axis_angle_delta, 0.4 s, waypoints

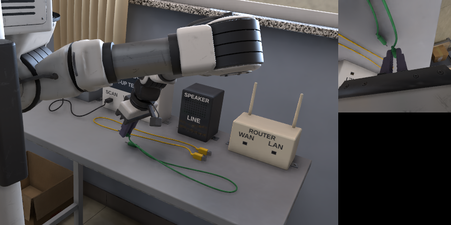R 612 105 59, 2 43 -91, -100 3 0, 10. Camera -66 -549 531, 74 55 -39, 62 -78 10

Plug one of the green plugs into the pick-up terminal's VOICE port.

position: 3.3 5.7 2.7; rotation: 0.00 0.01 -1.00 27.3; gripper: 0.0
